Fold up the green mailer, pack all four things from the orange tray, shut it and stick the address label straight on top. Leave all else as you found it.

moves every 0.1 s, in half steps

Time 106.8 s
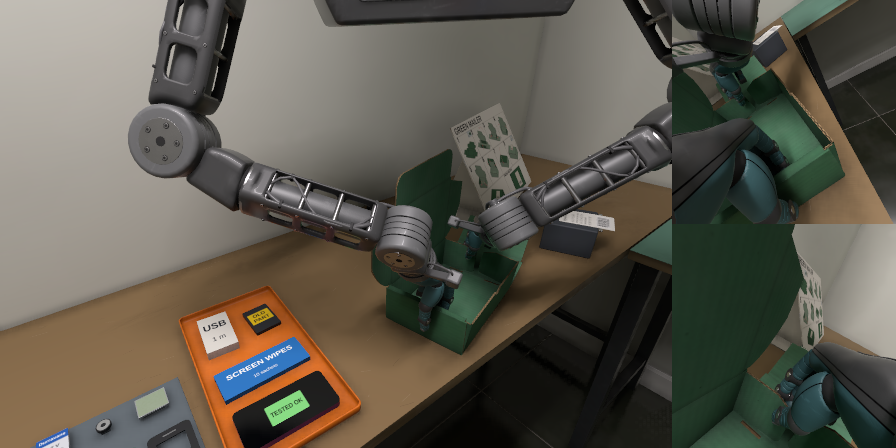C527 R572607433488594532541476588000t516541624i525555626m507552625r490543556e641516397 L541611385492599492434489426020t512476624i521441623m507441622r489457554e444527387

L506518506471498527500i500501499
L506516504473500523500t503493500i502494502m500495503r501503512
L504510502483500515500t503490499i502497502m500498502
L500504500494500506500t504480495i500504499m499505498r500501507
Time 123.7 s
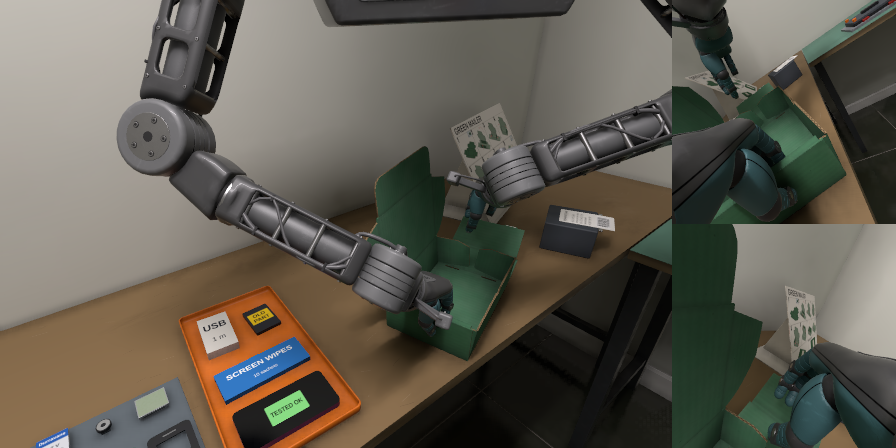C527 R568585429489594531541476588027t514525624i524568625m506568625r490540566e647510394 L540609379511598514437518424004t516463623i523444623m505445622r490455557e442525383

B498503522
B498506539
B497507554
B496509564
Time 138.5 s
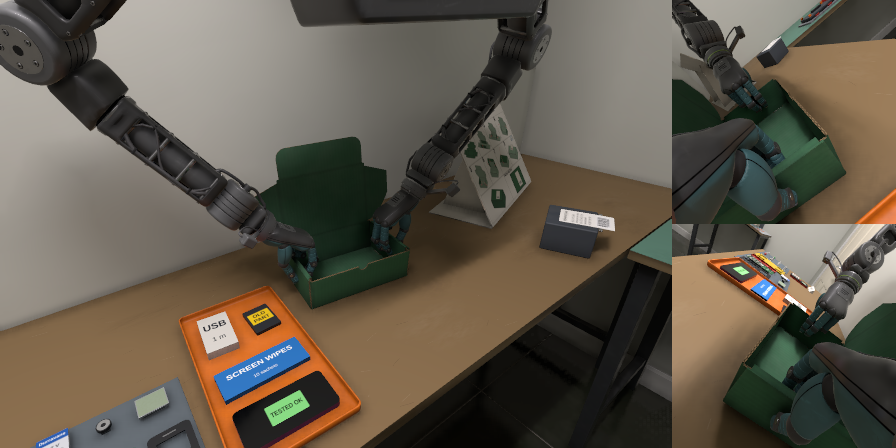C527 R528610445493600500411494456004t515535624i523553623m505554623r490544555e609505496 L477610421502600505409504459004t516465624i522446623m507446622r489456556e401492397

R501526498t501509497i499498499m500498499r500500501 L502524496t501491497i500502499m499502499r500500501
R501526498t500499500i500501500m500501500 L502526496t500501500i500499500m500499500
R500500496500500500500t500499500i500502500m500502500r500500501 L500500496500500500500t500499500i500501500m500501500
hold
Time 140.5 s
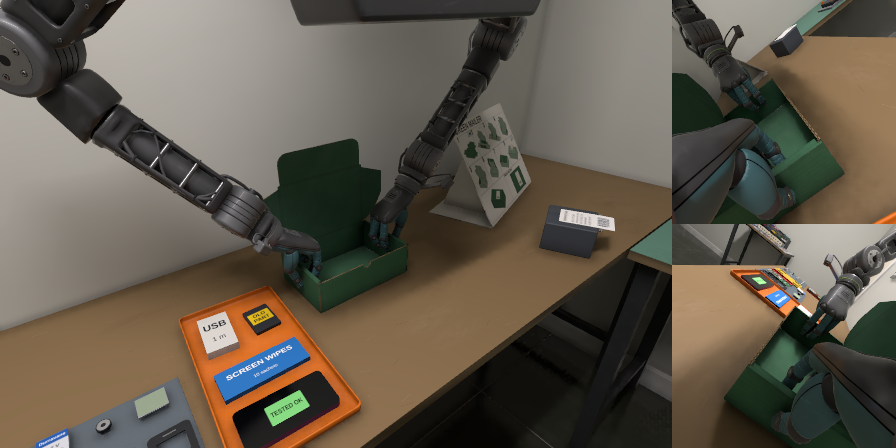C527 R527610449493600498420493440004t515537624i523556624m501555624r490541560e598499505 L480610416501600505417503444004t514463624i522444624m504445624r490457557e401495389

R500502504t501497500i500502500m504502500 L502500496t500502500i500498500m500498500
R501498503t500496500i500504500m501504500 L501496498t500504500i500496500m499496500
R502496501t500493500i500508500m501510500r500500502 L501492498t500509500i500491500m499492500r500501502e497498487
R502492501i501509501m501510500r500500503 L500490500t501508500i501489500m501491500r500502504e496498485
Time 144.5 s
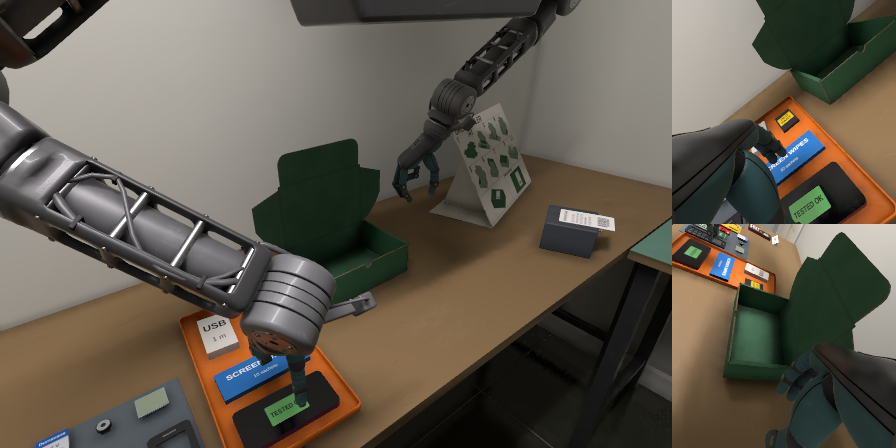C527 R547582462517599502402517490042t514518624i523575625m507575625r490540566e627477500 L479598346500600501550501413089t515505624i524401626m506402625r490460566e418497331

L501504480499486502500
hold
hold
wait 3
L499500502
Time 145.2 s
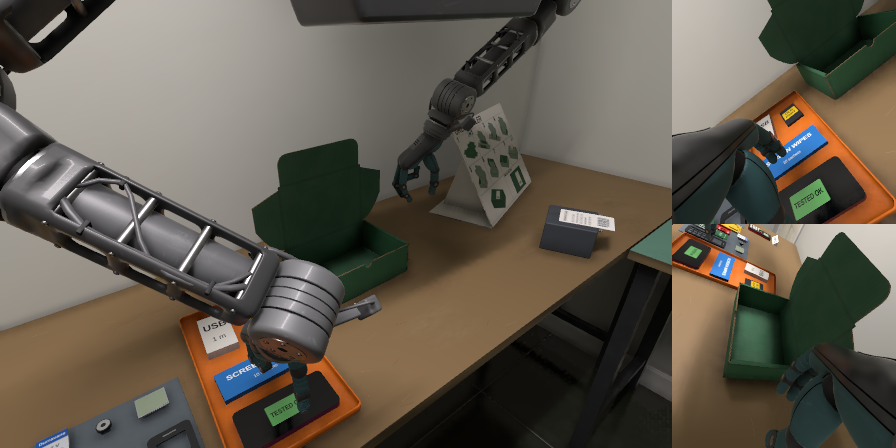C527 R547582462517599502402517490042t514518624i523575625m507575625r490540566e627477500 L480598345500600501553501415089t515506624i524401626m506402625r490460566e419498330

hold
hold
hold
L496526507t501496501i500501500m500501500
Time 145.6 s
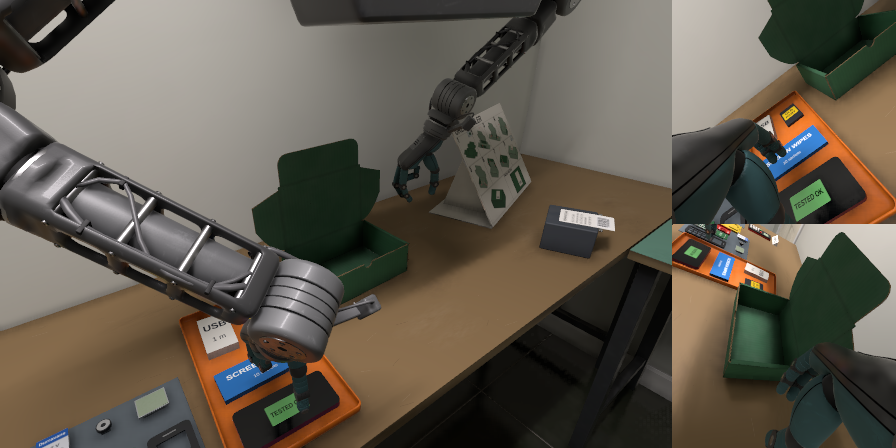C527 R547582462517599502402517490042t514518624i523575625m507575625r490540566e627477500 L479598345500600501553501415089t515505624i524401626m506402625r490460566e419498330

L491552513t501492502i500503501m500504500r500500498
L493566514t500498500i500501500m500501500r500500499
L496562507499502497500t500494500i500503500m500503500r500500499
L498550504t500489501i500505501m500505500r500500497
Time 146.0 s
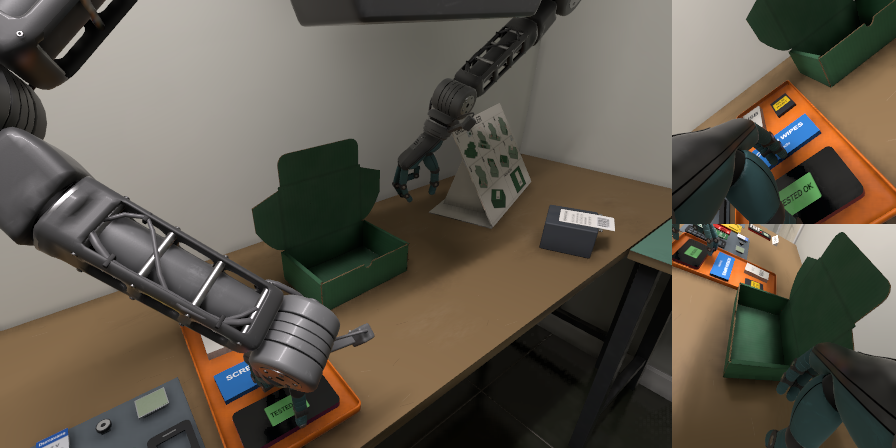C527 R548582462517599502402517490042t514518624i523575625m507575625r490540566e627477500 L478610348500600501552501415081t515500625i523403626m506404625r490460565e423503332

L497534501500500500500t500504499i500499500m500499500r500500501e512522513
L500526500i500498499
L500522500
L500514500
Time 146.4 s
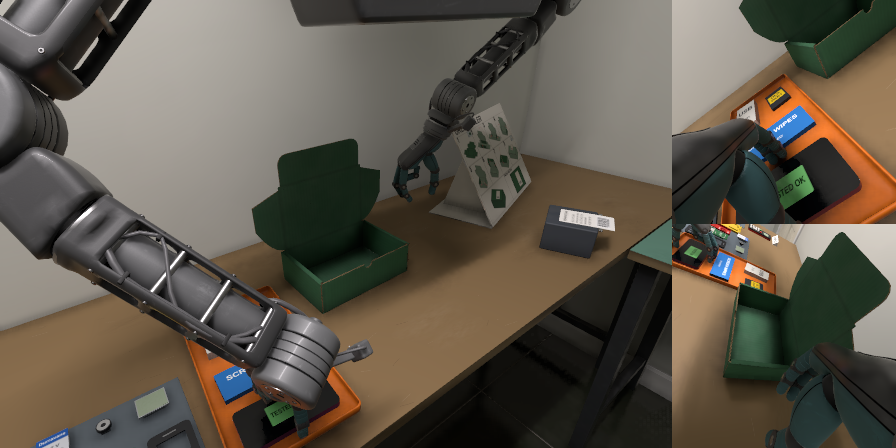C527 R548582462517599502402517490042t514518624i523575625m507575625r490540566e627477500 L478616348500600501552501415084t515503624i523404625m506403625r490460566e425507334

Lt500501500
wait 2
Lt500495500i500506500m500506500
hold
Li500506500
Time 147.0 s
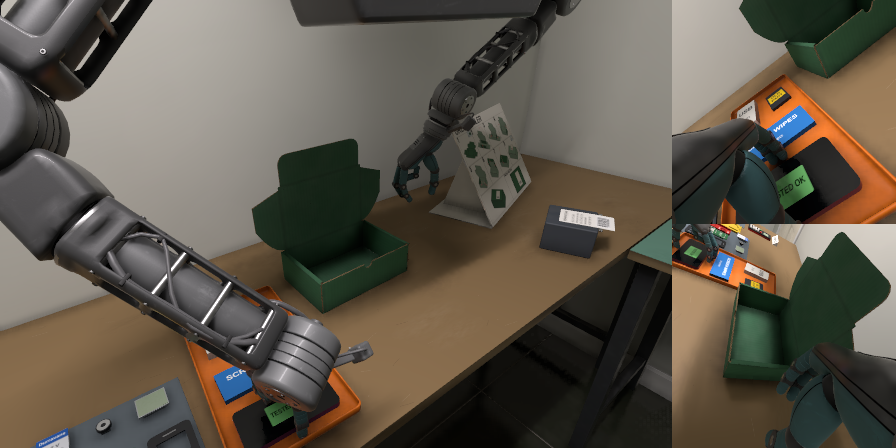C527 R547582462517599502402517490042t514518624i523575625m507575625r490540566e627477500 L478617348500600502552501415079t515501624i523408625m507405625r490460566e425508334

Lt500495500i500506500m500506501
Lt500495500i500506500
Lt500495500i500506500m500506501
Lt499500500i500501500
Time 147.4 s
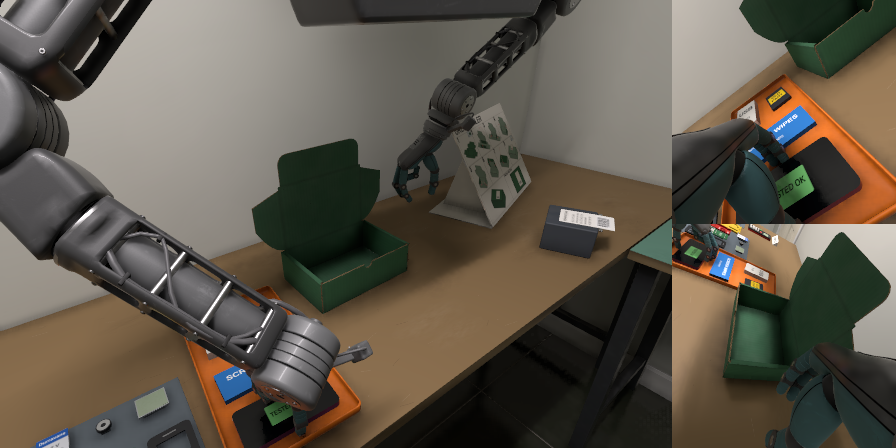C527 R547582462517599502402517490042t514518624i523575625m507575625r490540566e627477500 L478617348500600502552502415072t515498624i524414625m507407625r490460566e425507334

hold
hold
Lt500498500i500501500m499501500
Lt501493500i500503500m499503500
Lt501488500i500506500m500505500r500500497
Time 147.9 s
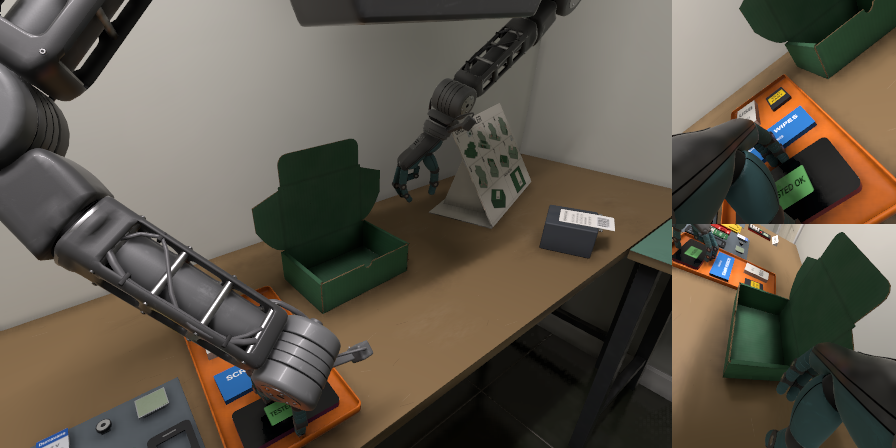C527 R547582462517599502402517490042t514518624i523575625m507575625r490540566e627477500 L478617348500600502552502415072t514498624i524414625m506408625r490460566e425508334

Lt501486500i500507500m500507500
Li499508500r500500497
L501498498t501486500i499510500m500506500r500500497
L501490498i499511500
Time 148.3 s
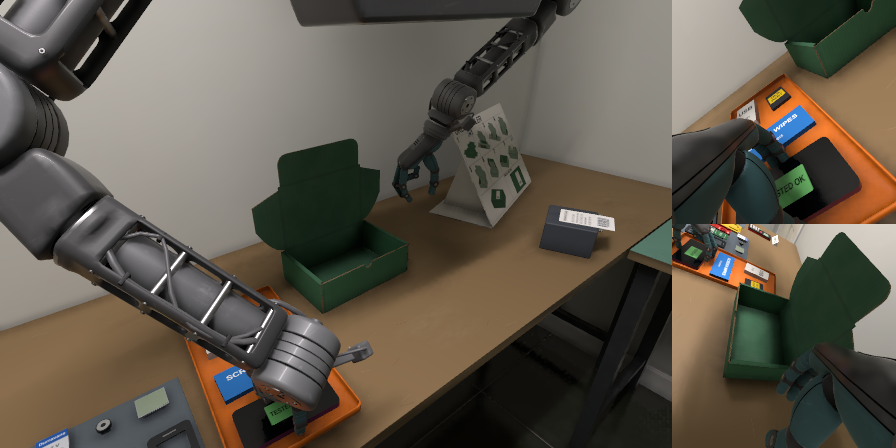C527 R547582462517599502402517490042t514518624i523575625m507575625r490540566e627477500 L478617348500600501552501415067t515495624i524414625m506412625r490460562e425507334

L501474498r500500497
L500452500
L501432507r500499497
L501418521
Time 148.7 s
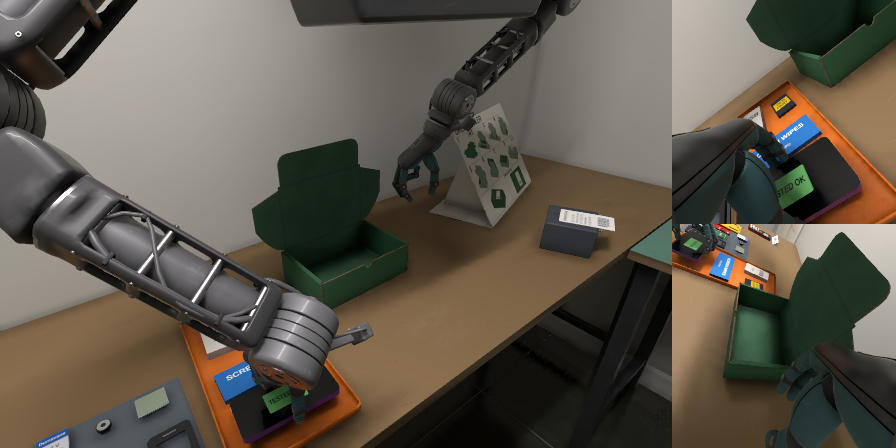C527 R548582462517599502402517490042t514518624i523575625m507575625r490540566e627477500 L478610348500600501552500415066t515495624i524414625m506413625r490460559e421502333

L502420539
L503430560t501486500r500499499
L508446578500498500500e480488512
L509460588500496500500
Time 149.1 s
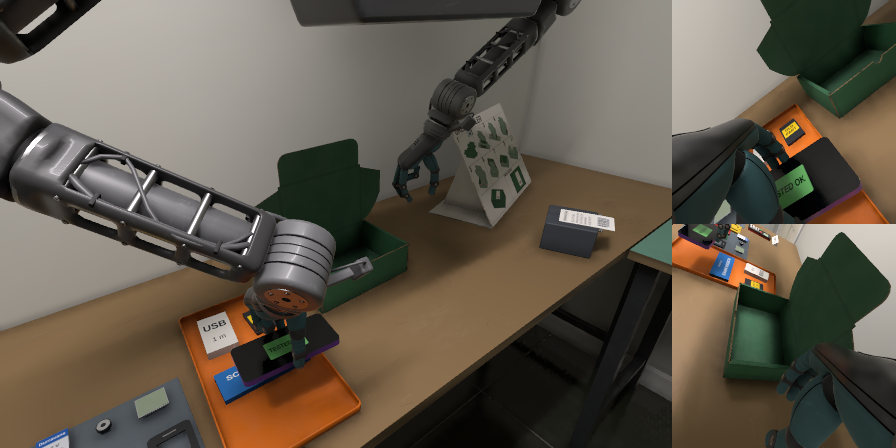C527 R547582462517599502402517490042t514518624i523575625m507575625r490540566e627477500 L479593359500600500553500415066t514495624i524414625m506413625r490458557e416496333

L511472593m500503500r500499499
L513480594502498501500
L517486596502496501500
L518492597
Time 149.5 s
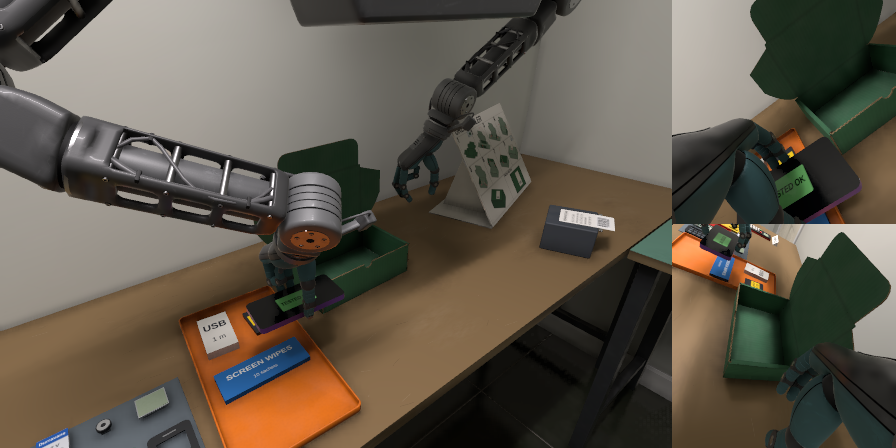C527 R547582462517599502402517490042t514518624i523575625m507575625r490540566e627477500 L481588379500600501555501417066t514495624i524414625m506413625r490457556e416500336

L521496596501498498500
L522500594501498498500e519548541
L525502593500496500500e524552546
L526504594e532554548
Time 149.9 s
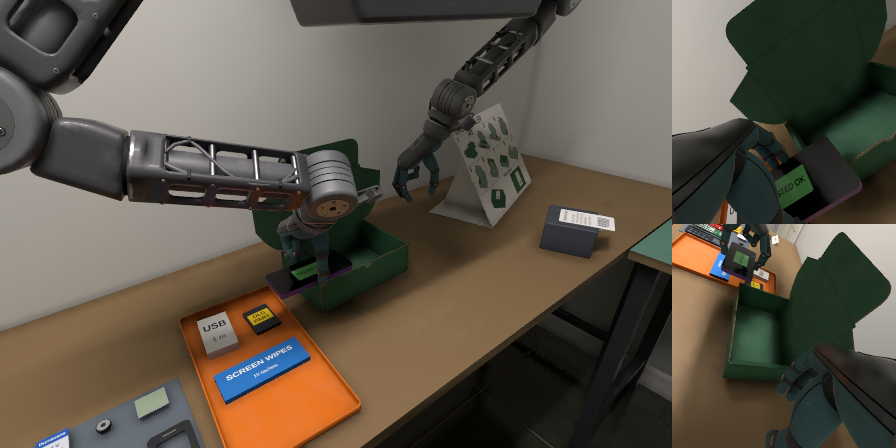C527 R547582462517599502402517490042t514518624i523575625m507575625r490540566e627477500 L486588399500600501557500418066t514495624i524414626m506413625r490457556e420510344

L532506592500496500500e536552548
L533508590e541552552
L538510589503496499500e544550554
L542512586
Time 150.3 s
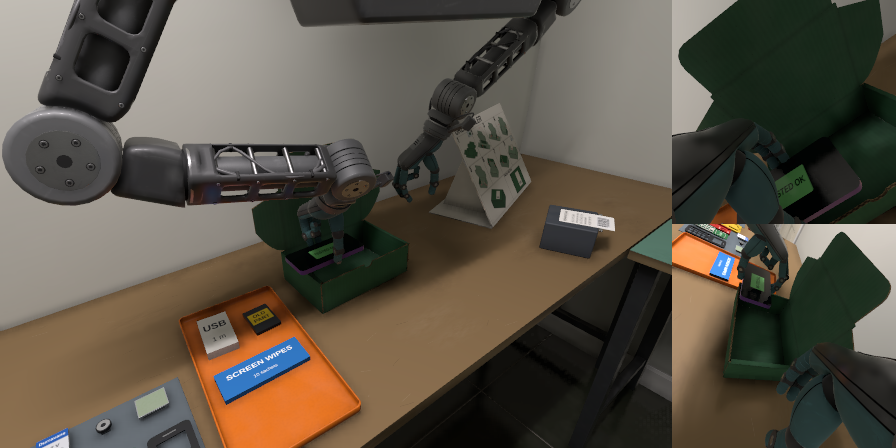C527 R547582462517599502402517490042t514518624i523575625m507575625r490540566e627477500 L492590416500600501558500419066t514495624i524414626m506413625r490457556e429521355

L548512583500498500500
L553514581
L544512560
L523506530
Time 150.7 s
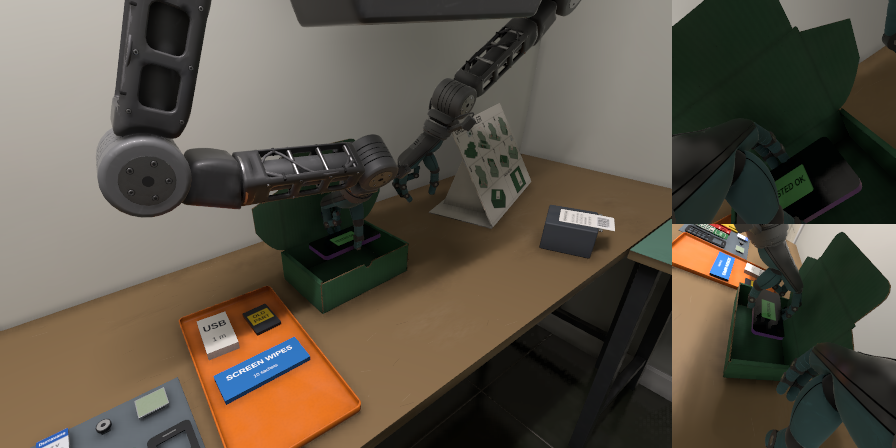C527 R548582462517598502402517490042t514518624i523575625m507575625r490540566e627477500 L503593434500600501560501420066t514495624i524414626m507413625r490457556e441529365

hold
hold
hold
L493498510500502500500t502486500i498511499e490496511
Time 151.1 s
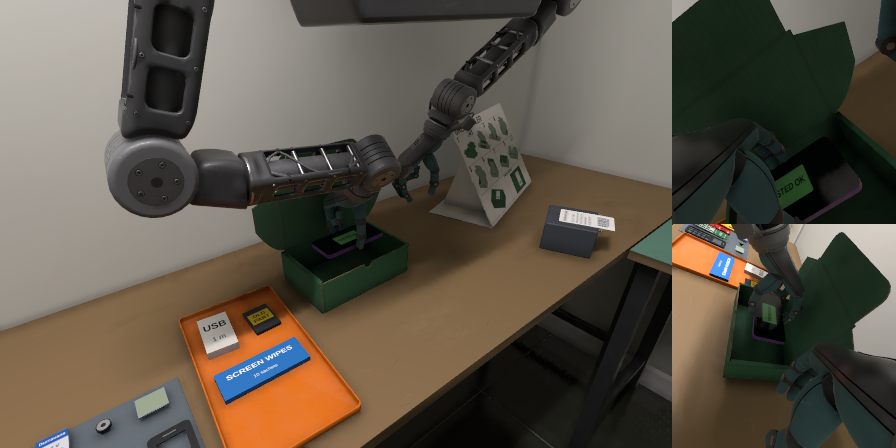C527 R547582462517599502402517490042t514518624i523575625m507575625r490540566e627477500 L504593435500600501560501420066t514495624i524414626m507413625r490457556e442530366

L486502518500504500500
L489524517
L497550505
L501564498
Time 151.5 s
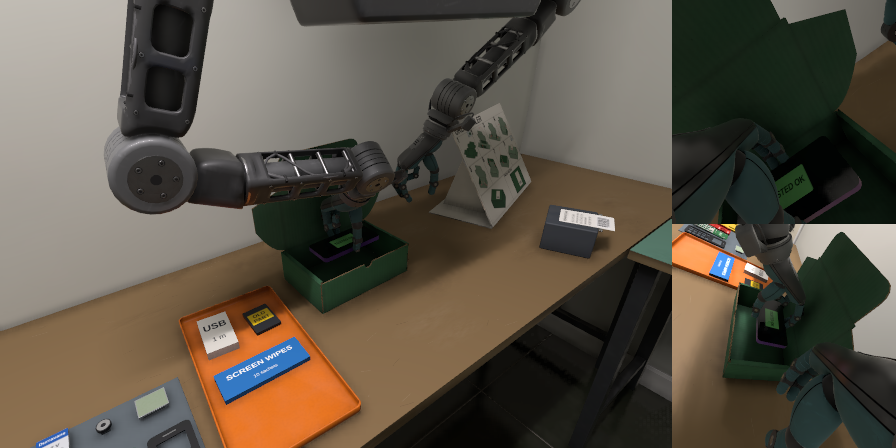C527 R547582462517599502402517490042t514518624i523575625m507575625r490540566e627477500 L502598437500600501558501419066t515495624i523414625m506413625r490457556e441529368

L498564499e513506509
L498564499e514506512
L502560501e517506511
L501544498e514506507
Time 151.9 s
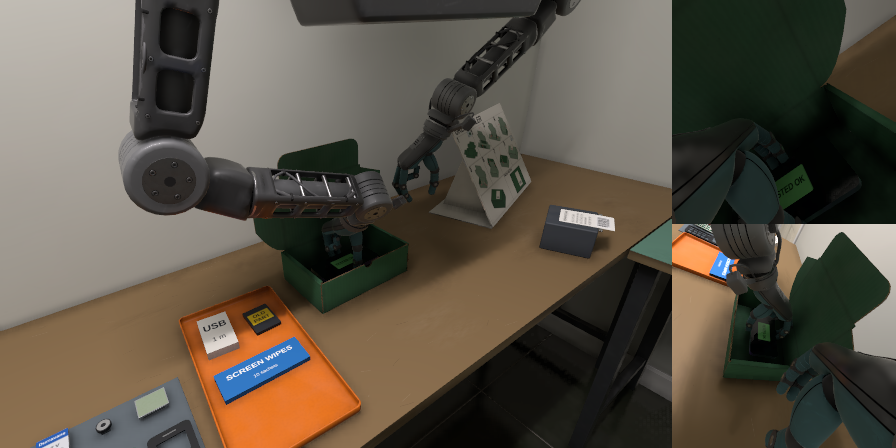C527 R547582462517599502402517490042t514518624i523575625m507575625r490540566e627477500 L502610437500600501558501419066t515495624i523414625m506413625r490457556e444531370

L501524498
L498514499
L500514500t501489500i500508500m500502500
Lt500496500i500503500m500501500
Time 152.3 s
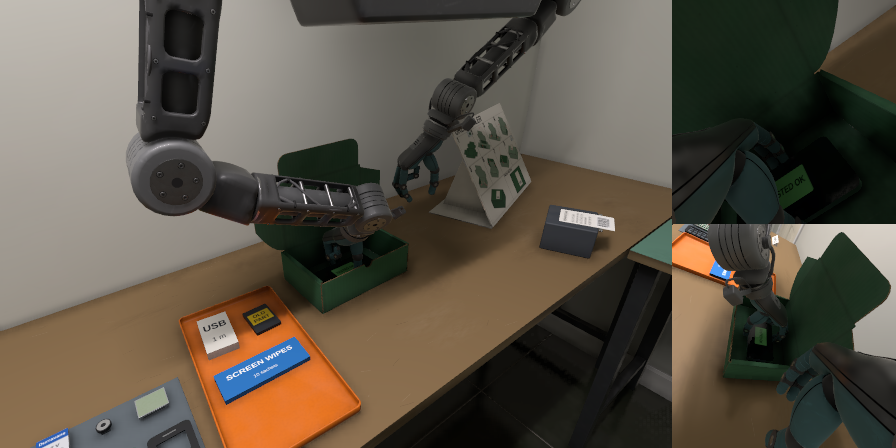C527 R547582462517599502402517490042t514518624i523575625m507575625r490540566e627477500 L502616437500600501558501419066t515495624i523414625m506413625r490457556e446531371

Lt500501500i500499500m500499500
Lt500503500i500497500m500496500
Lt500505500i500495500m500494500
Lt500506500i500491500m500491501r500502504
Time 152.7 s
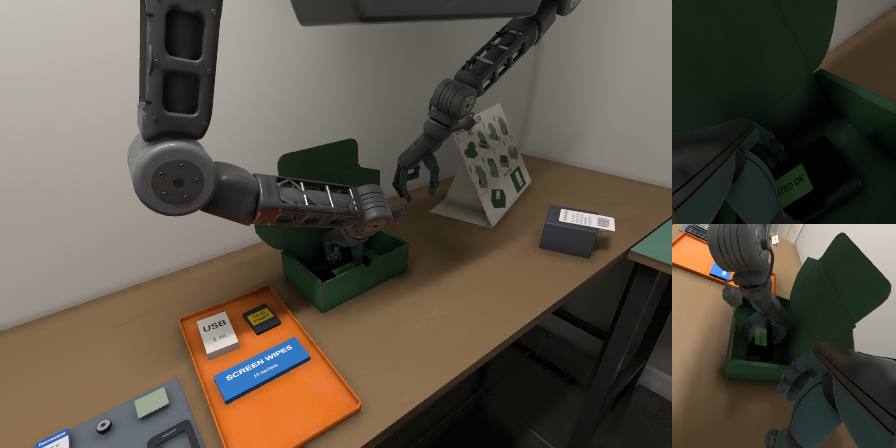C527 R548582462517599502402517490042t514518624i523575625m507575625r490540566e627477500 L502617437500600501558501419075t515500624i523410625m506410624r490457556e446531371

Lt500502500i500491500m500491501r500501505
Li500496500m500492501r500501506
L497500501t501500500i500499500m500491500r500501506
L497488501t500501500i500501500
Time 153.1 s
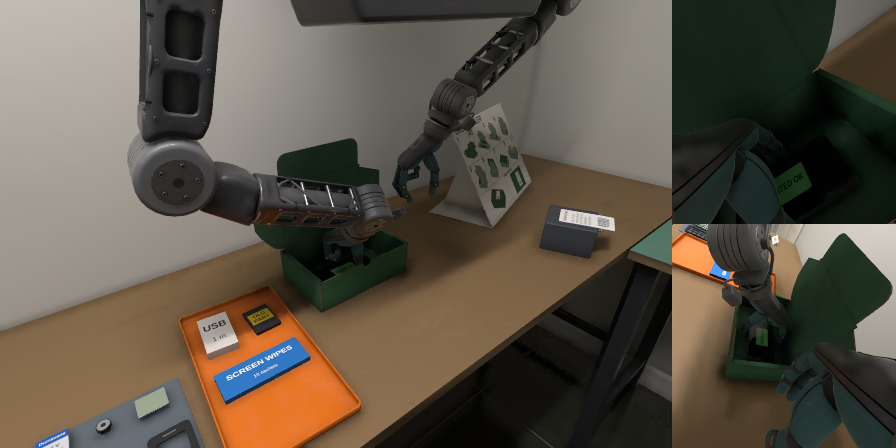C527 R548582462517599502402517490042t514518624i523575625m507575625r490540566e627477500 L502616437500600501558501419084t515502624i523404625m506401625r490459564e446531371

L497470501m500495500r500501503
L500450500m500502500
L499434497t500499500m500505500e478492491
L490420488t500494501i500502500m500502500e467486486
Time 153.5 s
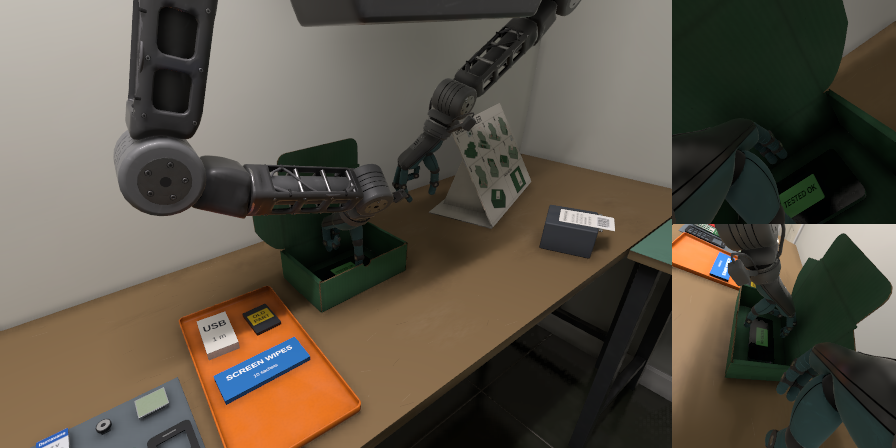C527 R548582462517599502402517490042t514518624i523575625m507575625r490540566e627477500 L502605437500600501558501419083t515502624i523404625m506403625r490460566e443530369

L477414475t500499500i501500500e457478474
L462426452m500502500e447470458
L451446433t500501500i500501500m500501500e439460447
L443468417i500501500m500503500e436452441
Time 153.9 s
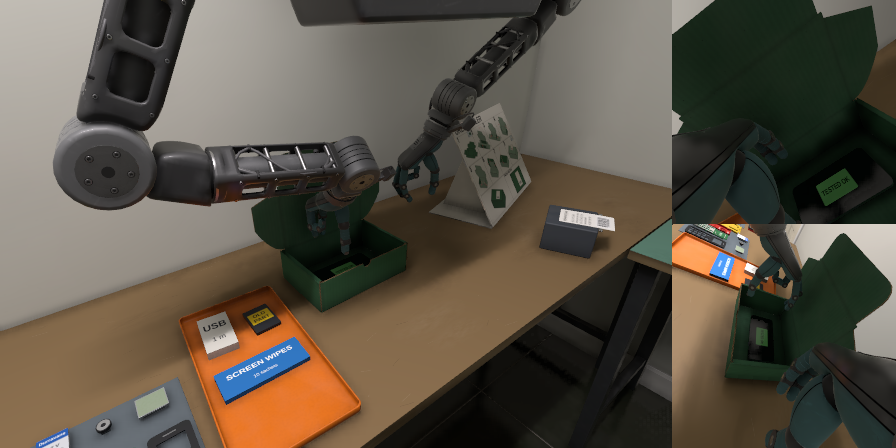C527 R548582462517599502402517490042t514518624i523575625m507575625r490540566e627477500 L495592428500600501558501419082t515501624i524405625m506404625r490460566e432524361

L441482412500502500500t500499500m500501500
L445494409m500502500
L448502409m500501500
L451510406i500501500m500501500
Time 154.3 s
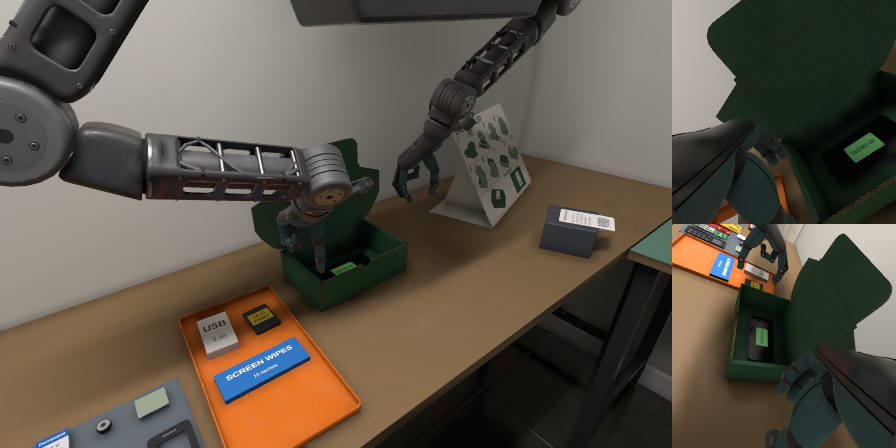C527 R547582462517599501402517490042t514518624i523575625m507575625r490540566e627477500 L482590407501600501557500418079t515500624i524406625m506405625r490460566e420512348

L454512405500502500500t500499500m500501500e463440459
L457516404e468442466
L457518404t500499500e476446468
L462520402i500501500m500501500e482452469
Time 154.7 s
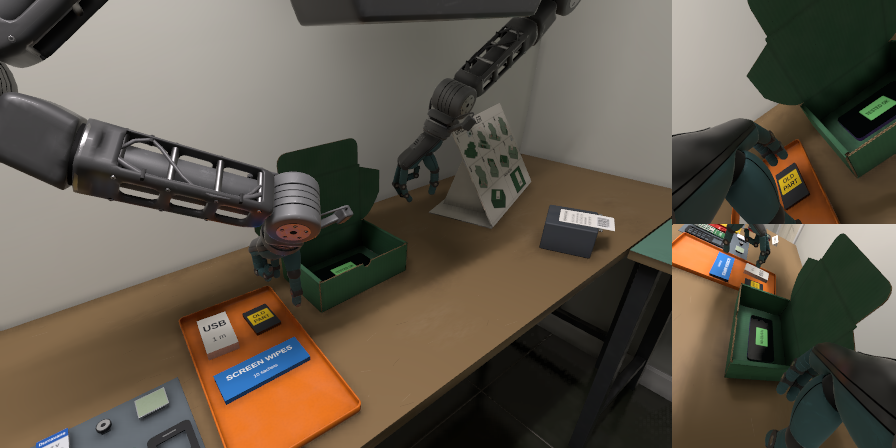C527 R547582462517599502402517490042t514518624i523575625m507575625r490540566e627477500 L473593387501600501557501418078t515499624i524407625m506406625r490460566e413499340

L465522401499502502500t500499500e487460473
L467524401m500501500e491466478
L473522408
L483514440
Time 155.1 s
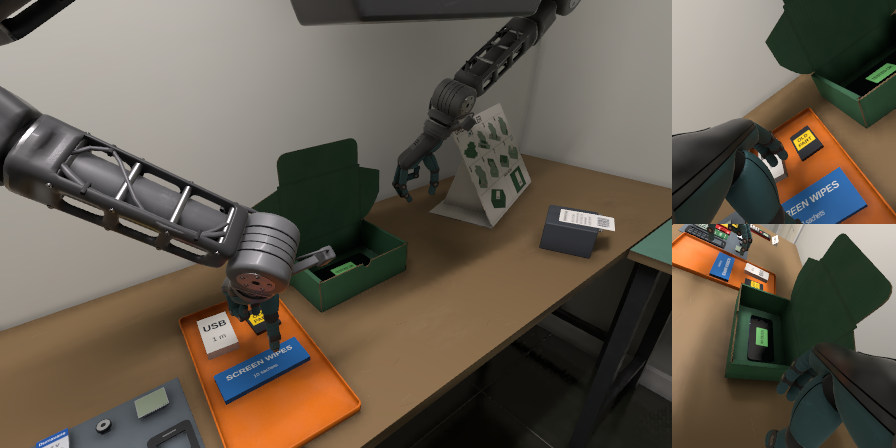C527 R547582462517599502402517490042t514518624i523575625m507575625r490540566e627477500 L467597369500600501556501417076t515498624i524407625m506407625r490460566e412492335

hold
L500500500
L502500501
hold
hold
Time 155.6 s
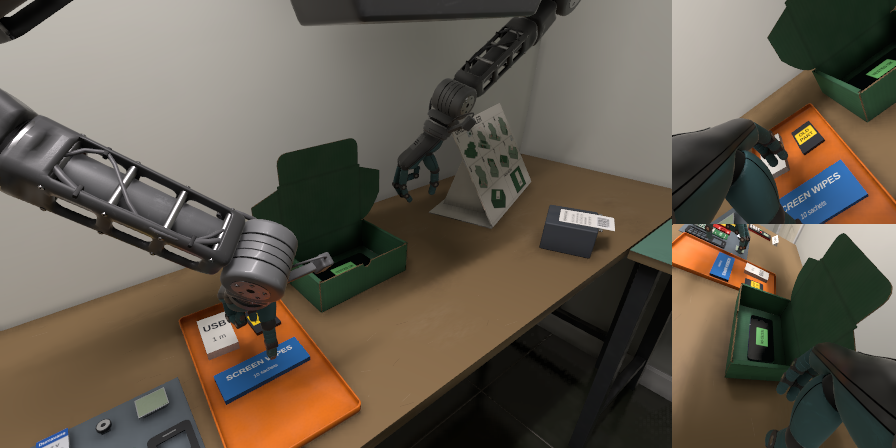C527 R547582462517599502402517490042t514518624i523575625m507575625r490540566e627477500 L466598366500600501556501417076t515498624i524407625m506407625r490460566e412492334

L497526505i500501500m500501500
L494554508t500499500
L495568509t500495500i500503500m500503500r500500499
L497564505500502500500t500499500i500501500m500501500r500500501
